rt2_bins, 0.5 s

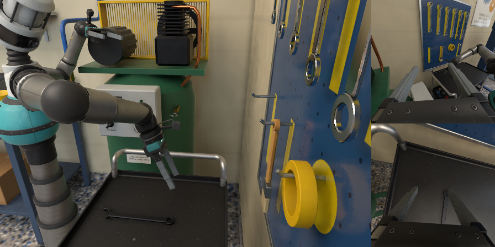R 305 -443 954, 22 -38 -90, -66 -74 15, 80. L 372 105 1342, 24 -96 -12, -96 -25 12, 80. Camera -61 -1003 1434, 55 73 -40, 80 -60 -1

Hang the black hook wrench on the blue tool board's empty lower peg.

0 65 115 90 148 111 116 0 128 128 128 128 128 128 0
